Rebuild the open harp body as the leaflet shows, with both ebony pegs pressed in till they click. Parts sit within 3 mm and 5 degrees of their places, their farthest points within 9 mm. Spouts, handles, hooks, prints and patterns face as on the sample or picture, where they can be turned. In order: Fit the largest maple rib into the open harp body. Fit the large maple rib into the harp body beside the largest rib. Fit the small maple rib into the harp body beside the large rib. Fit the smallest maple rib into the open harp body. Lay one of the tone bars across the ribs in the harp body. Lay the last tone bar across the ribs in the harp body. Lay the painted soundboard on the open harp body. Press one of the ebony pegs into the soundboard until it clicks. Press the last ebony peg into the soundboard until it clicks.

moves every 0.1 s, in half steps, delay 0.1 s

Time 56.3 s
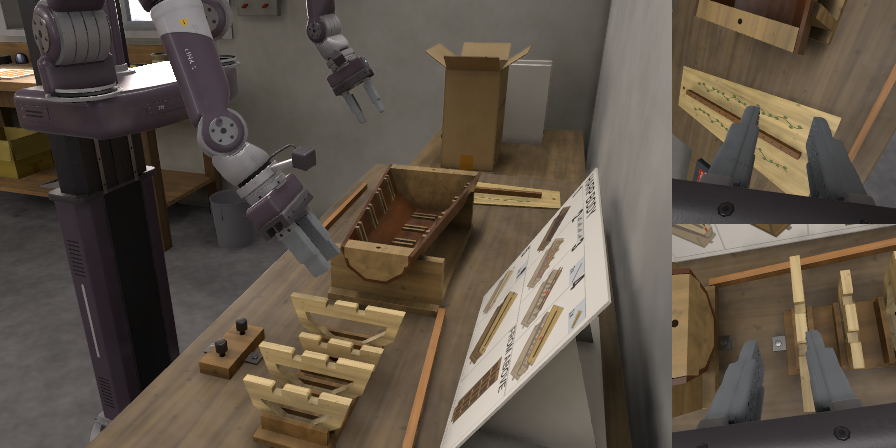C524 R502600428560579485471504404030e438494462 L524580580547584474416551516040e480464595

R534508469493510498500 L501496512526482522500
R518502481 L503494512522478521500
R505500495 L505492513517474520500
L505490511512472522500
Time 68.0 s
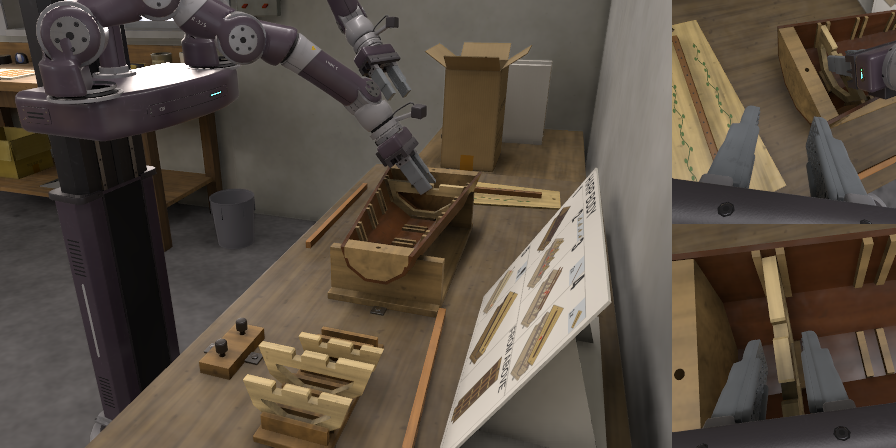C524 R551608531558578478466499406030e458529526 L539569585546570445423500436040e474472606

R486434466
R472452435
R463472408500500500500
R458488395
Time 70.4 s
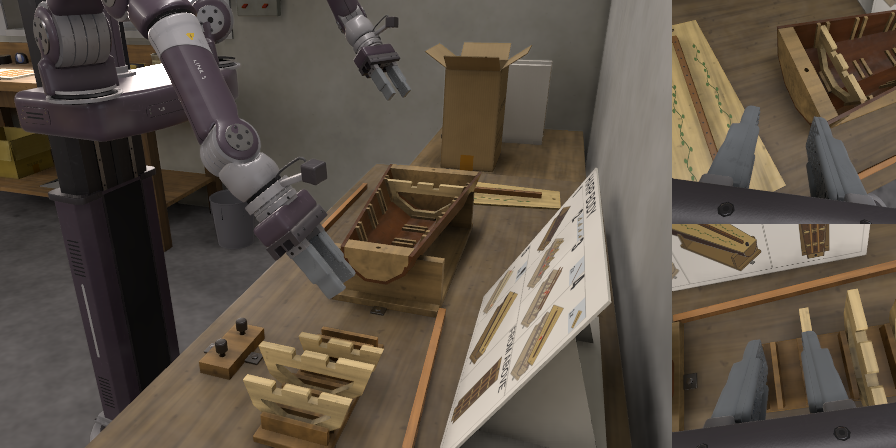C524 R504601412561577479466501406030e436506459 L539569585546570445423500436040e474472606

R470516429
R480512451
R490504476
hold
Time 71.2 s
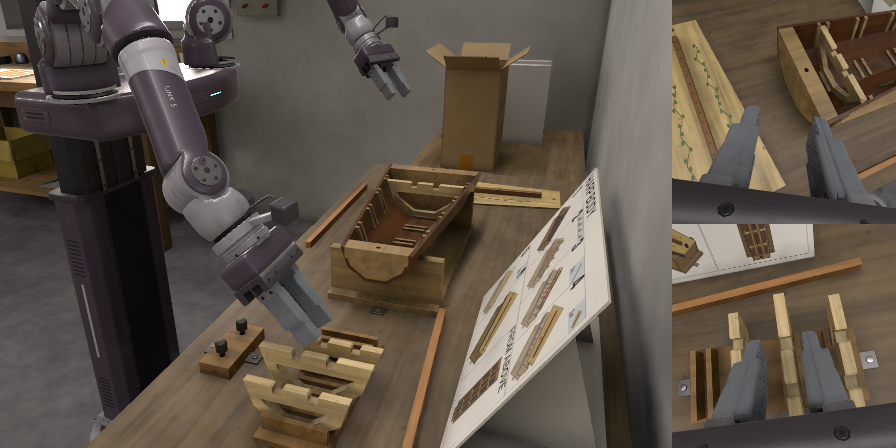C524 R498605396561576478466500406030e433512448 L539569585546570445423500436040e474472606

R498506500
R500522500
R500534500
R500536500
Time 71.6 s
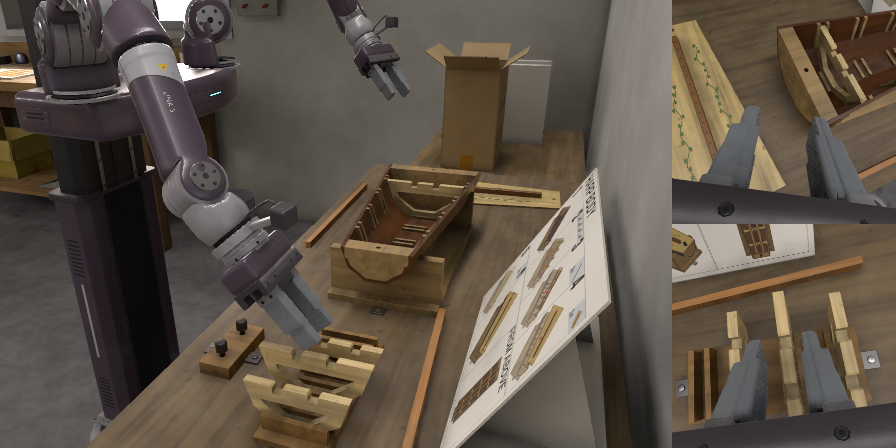C524 R498607396561576478466501406030e433514448 L539569585546570445423500436040e474472606

R498534500
R499530502
R499518502
R499506502
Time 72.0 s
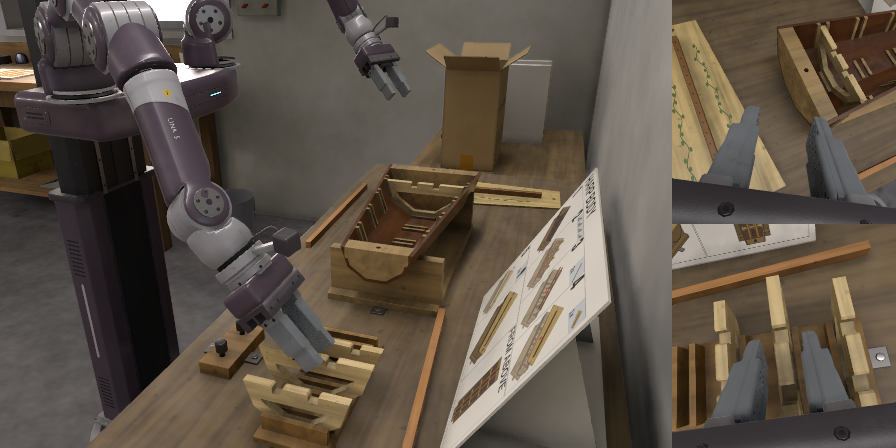C524 R498615396561576478466501406030e434521448 L539569585546570445423500436040e474472606

R498500500
hold
R498498500500500500470
hold
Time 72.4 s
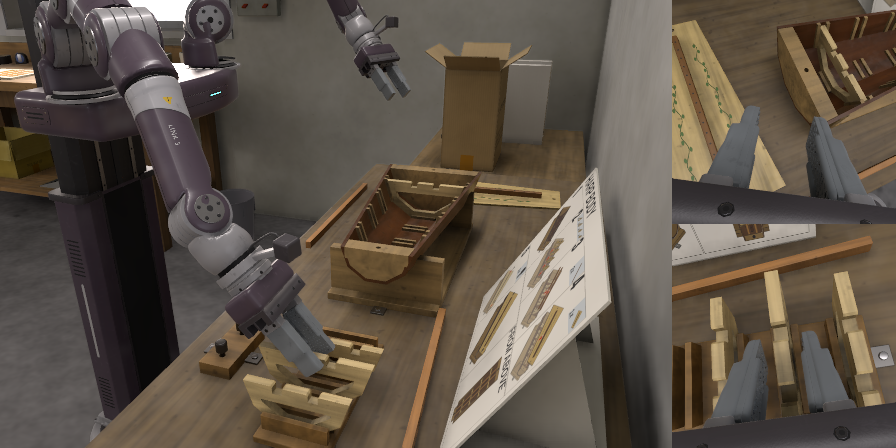C524 R498616396561576478466501406030e434523448 L539569585546570445423500436040e474472606

hold
hold
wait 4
R499498504
hold
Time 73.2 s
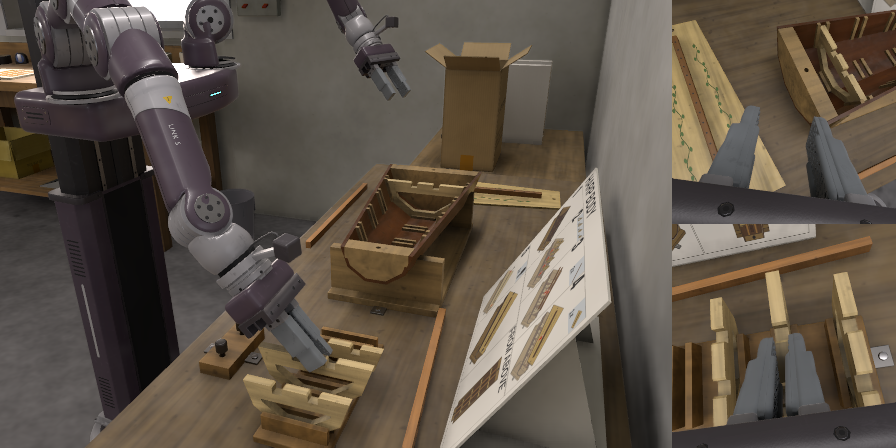C524 R498616396561576478466501406010e434523448 L539569585546570445423500436040e474472606

hold
hold
R499474502
R499444502
R499412502
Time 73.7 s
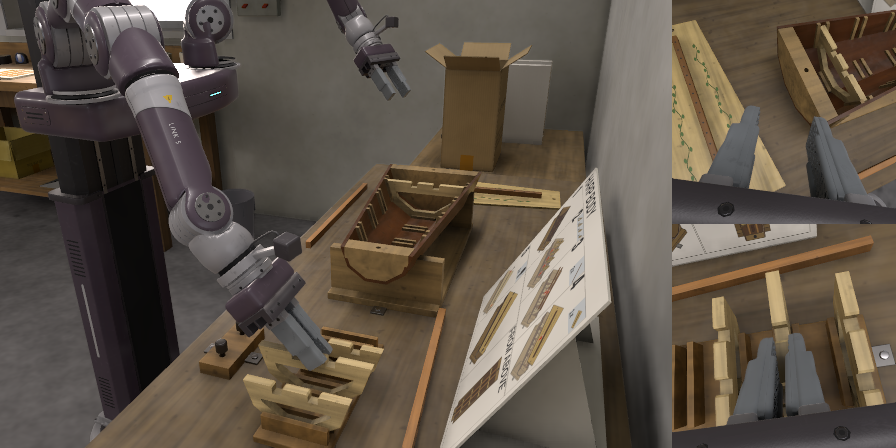C524 R498615396561576478466501406010e434521448 L539569585546570445423500436040e474472606

R497394505
R501386512
R509396527
R522424556
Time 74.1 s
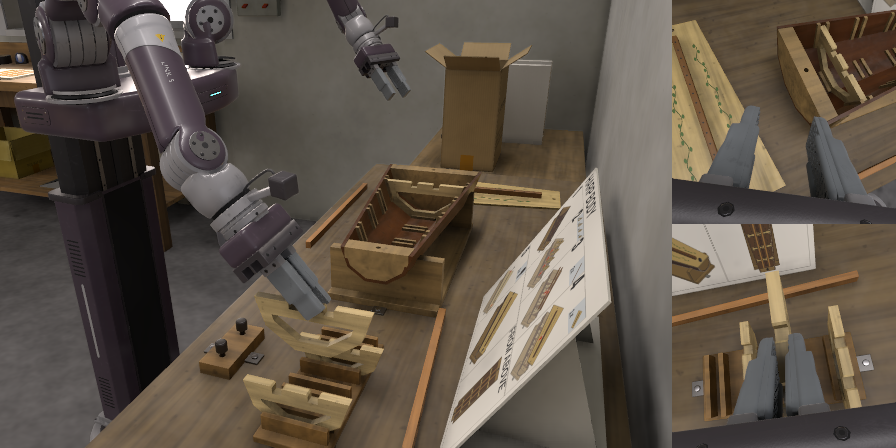C524 R499595397561576478466500406010e432503450 L539569585546570445423500436040e474472606

R533458585
R539482602
R541492607
R539498608
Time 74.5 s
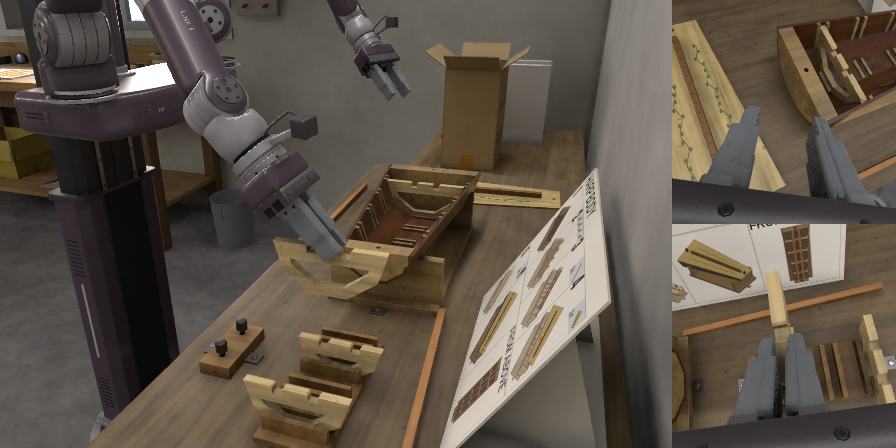C524 R505584412561576478466500406010e434492461 L539569585546570445423500436040e474472606

R539498608
R539498608
R541498607
R541500607
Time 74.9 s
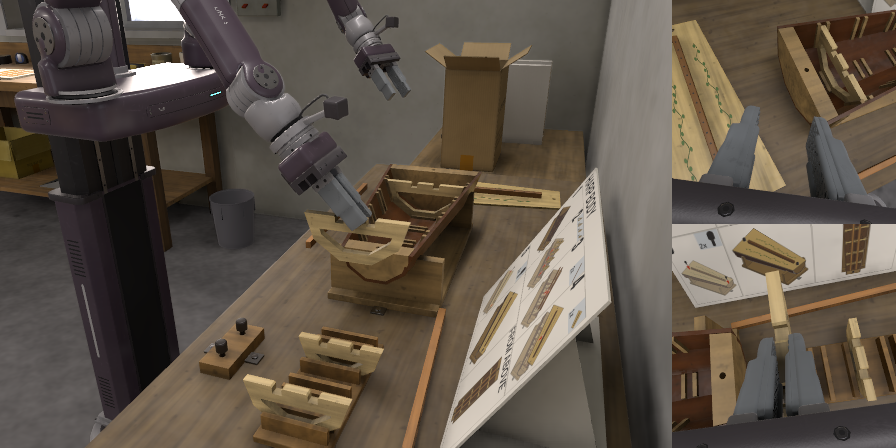C524 R514584435561576478466500406010e437492475 L539569585546570445423500436040e474472606

R539500608
R538498606
R538498606
R538498606
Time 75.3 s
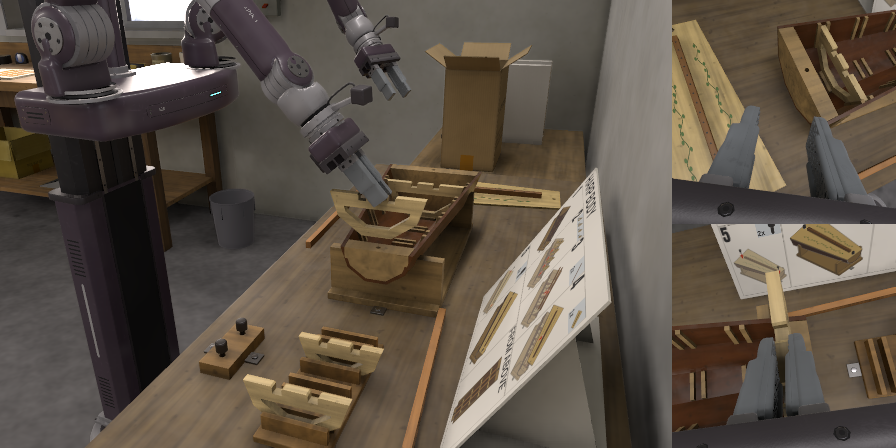C524 R523584457561576477466500406010e439494488 L539569585546570445423500436040e474472606

R539498608
R539498608
R540498605
R538498604
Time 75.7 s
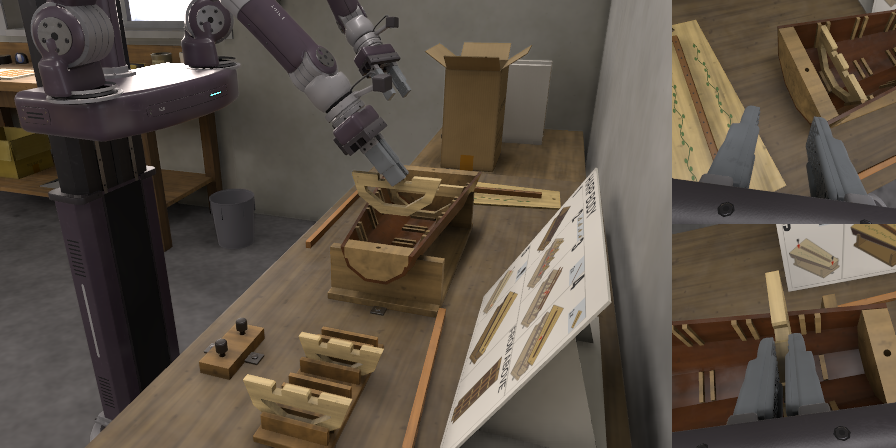C524 R531584480561576477466500406010e443496499 L539569585546570445423500436040e474472606

R538500604
R535514599
R532530587
R521548561
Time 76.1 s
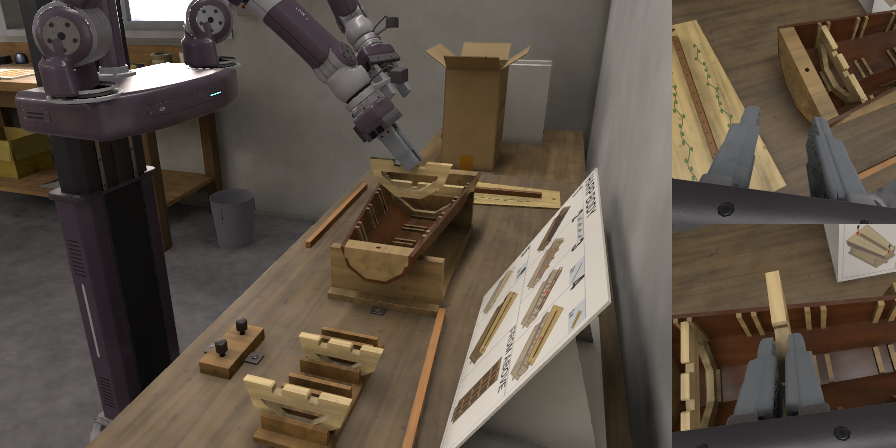C524 R540586501561576477465499406010e449500510 L539569585546570445423500436040e474472606

R512558534
R503556514
R499546502
R498524499
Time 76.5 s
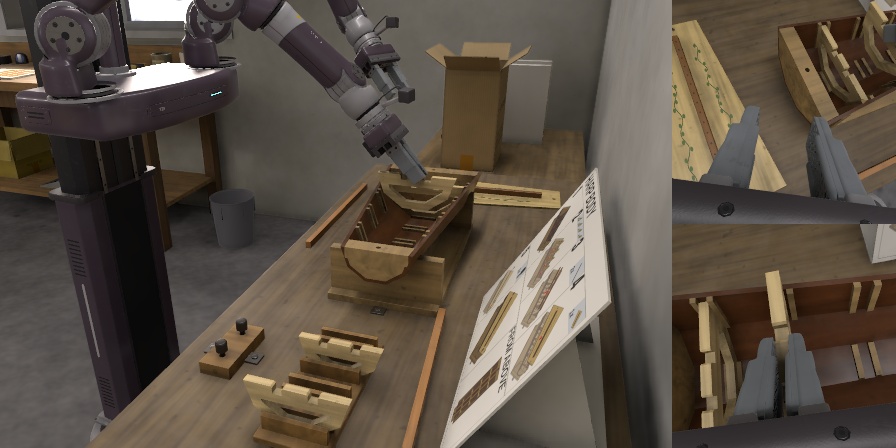C524 R544597511561576477466499406010e453511516 L539569585546570445423500436040e474472606

hold
R496498499
hold
hold
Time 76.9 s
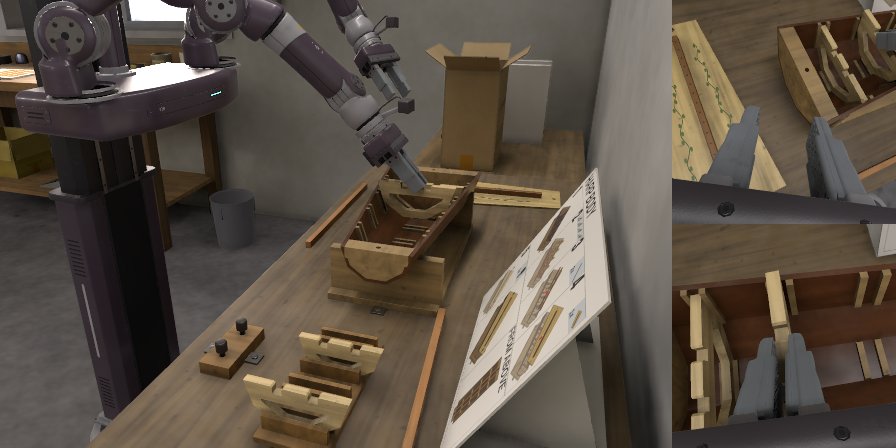C524 R544600511561576478466500406010e453514516 L539569585546570445423500436040e474472606

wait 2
R497498497
hold
R497496497
hold
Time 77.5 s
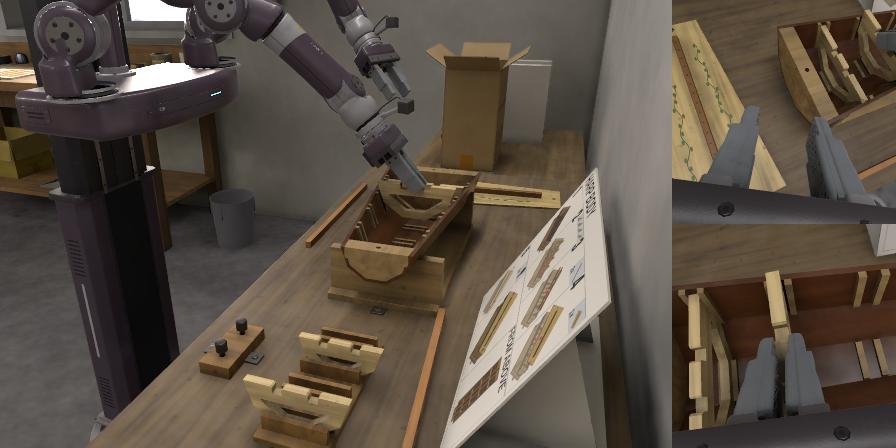C524 R544601510561576478466500406010e453514515 L539569585546570445423500436040e474472606

hold
hold
R498502499
R498506499
R498508500
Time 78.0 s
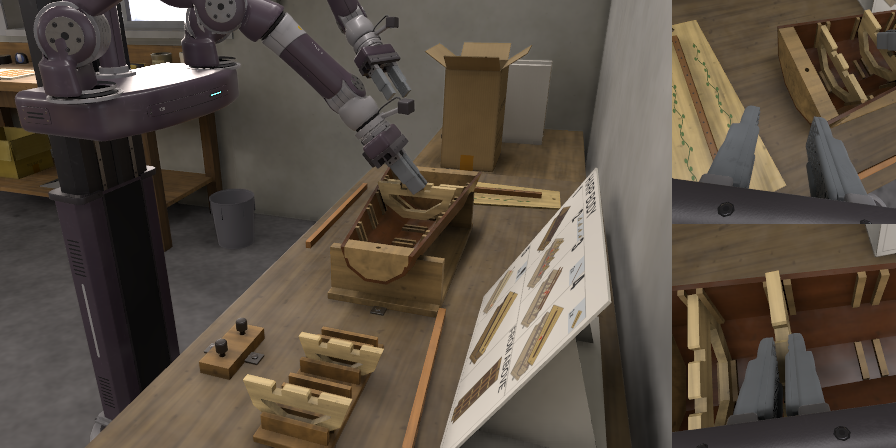C524 R544601510561576478466500406010e454514515 L539569585546570445423500436040e474472606

R496508501
R496508499
R495506497
R497504495
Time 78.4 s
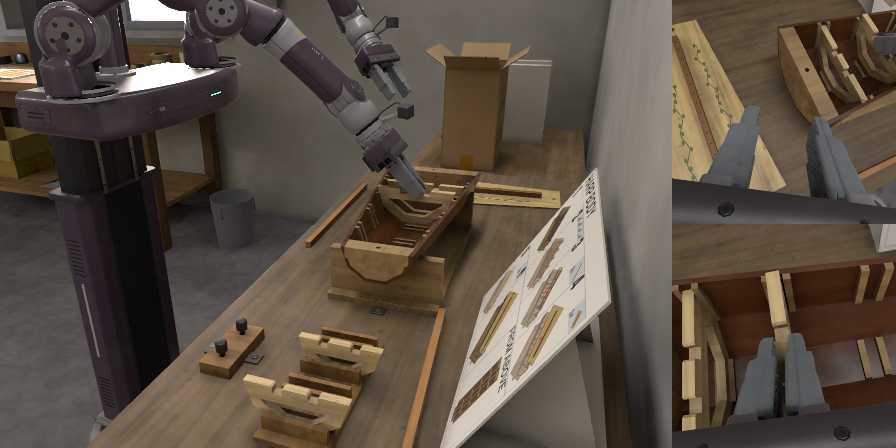C524 R543603510561576478466500406010e454516516 L539569585546570445423500436040e474472606

R497502497
R498502500
R498502500
R496502499
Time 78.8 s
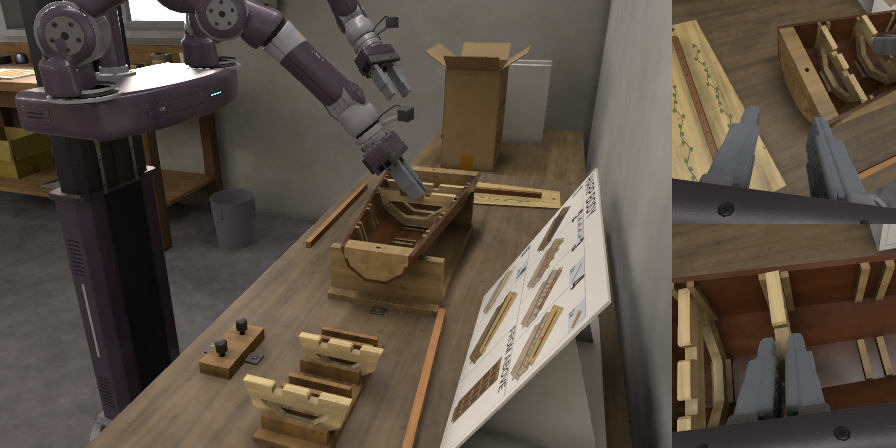C524 R544604510561576478466500406010e454517515 L539569585546570445423500436040e474472606

R496504499
R498506499
R498506499
R498506499
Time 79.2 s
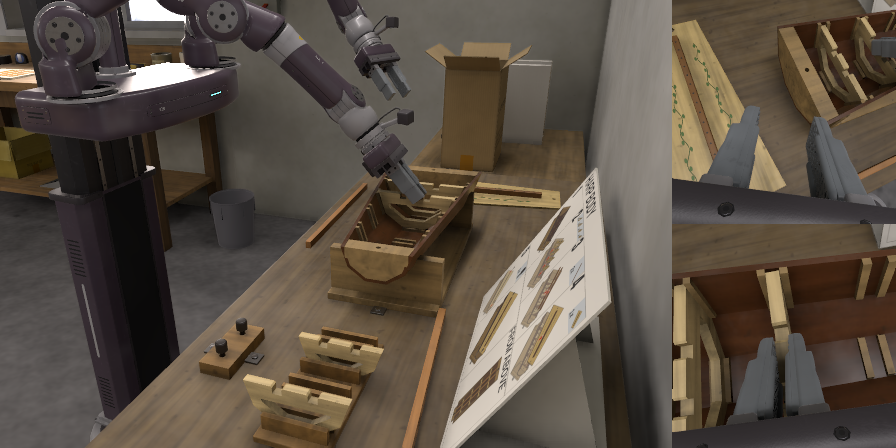C524 R543606510561576478466500406010e454518515 L539569585546570445423500436040e474472606

R498506499
R498506499498500500520
hold
R496500501500500500500
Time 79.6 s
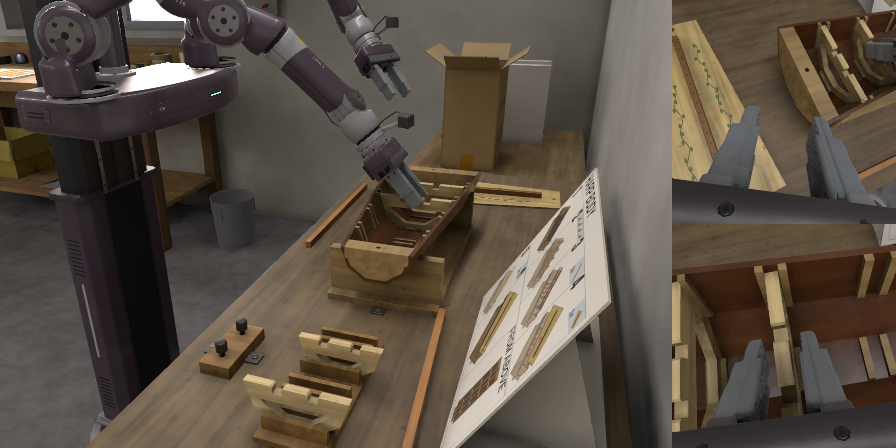C524 R544607510561576477466499406030e454520515 L539569585546570445423500436040e474472606

hold
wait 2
R498470499e493482498
R494444493e486462495
R487436470e484446483 Le498504500
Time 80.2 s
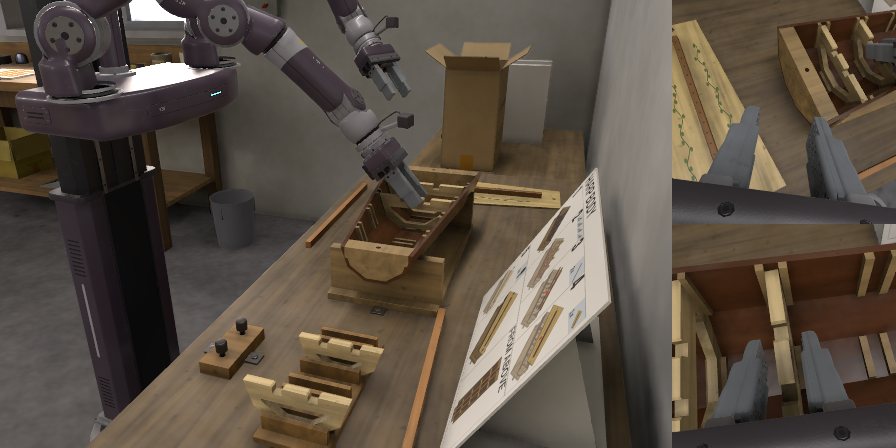C524 R543606510561576477466499406030e454519515 L539569585546570445423500436040e474472606

R476450444
R465470416
R461486400
R458498395
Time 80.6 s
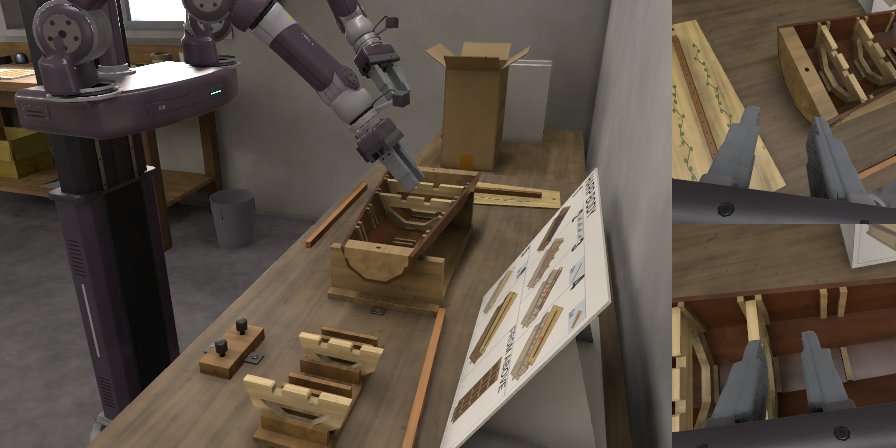C524 R539595500561576477466499406030e449509510 L539569585546570445423500436040e474472605

R458498395
R456498396500500502500
R456498396
R456498396
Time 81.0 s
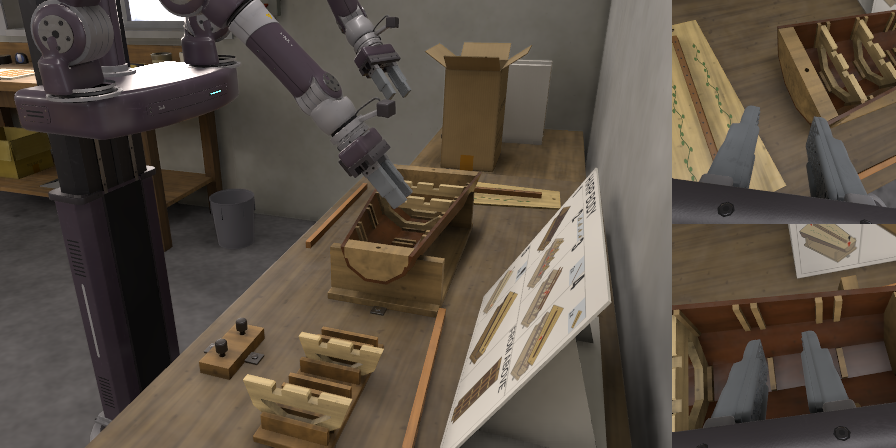C524 R531595478561576478466500406030e444505498 L539569585546570445423500436040e474472606

R458496395
R456498396
R458498395500502502500
R458498397
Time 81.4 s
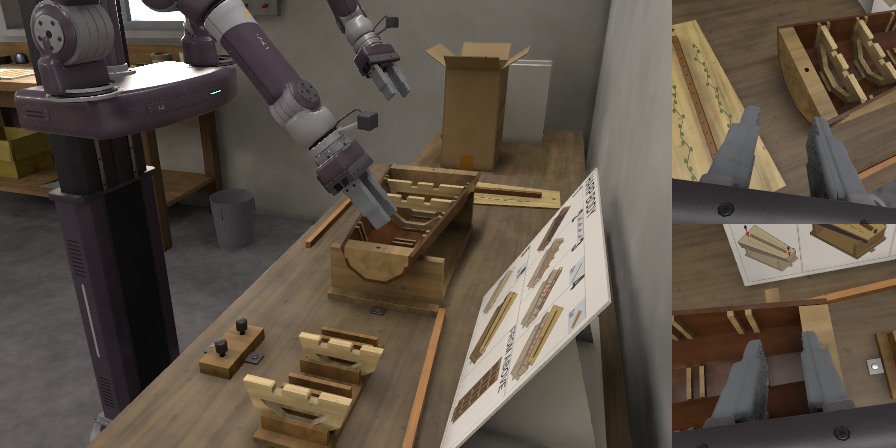C524 R522595457561577479466500406030e439503487 L539569585546570445423500436040e474472606

R456500397
R456504397
R458510397
R458516397
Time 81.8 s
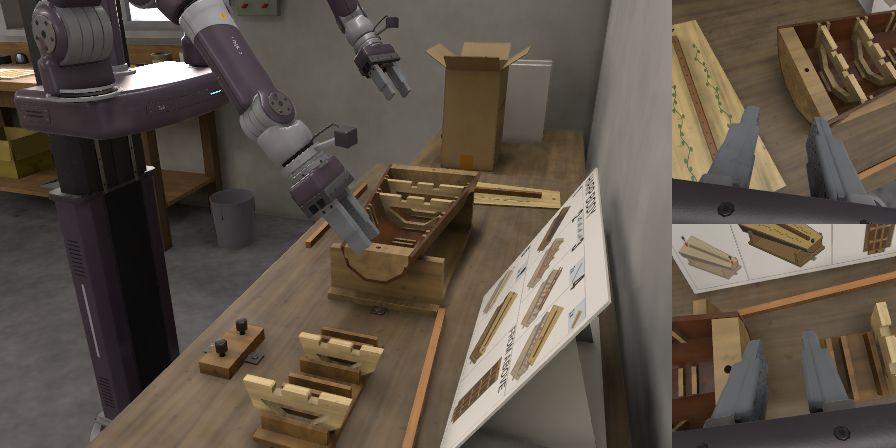C524 R514595435560577479466500406030e438502474 L539569585546570445423500436040e474472606

R458520397
R457522399499500502500
R457522399
R459520401
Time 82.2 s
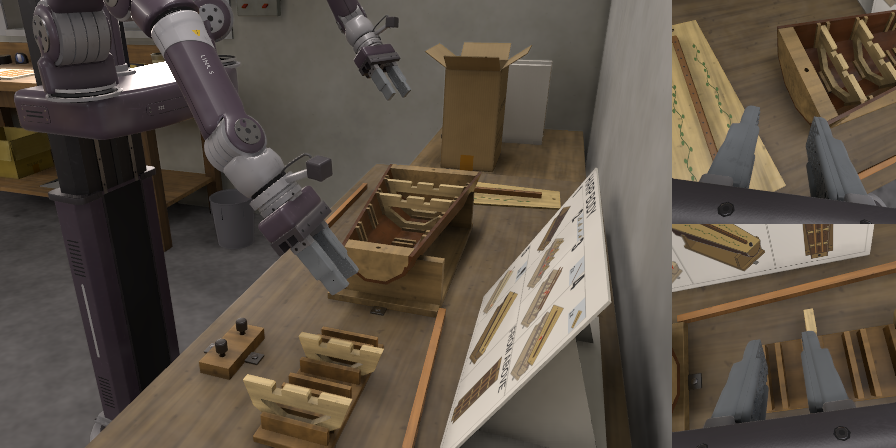C524 R505600414559578479466500406030e436506460 L539569585546570445423500436040e474472606

R459520401500502500500
R463520406
R465518416
R474512436
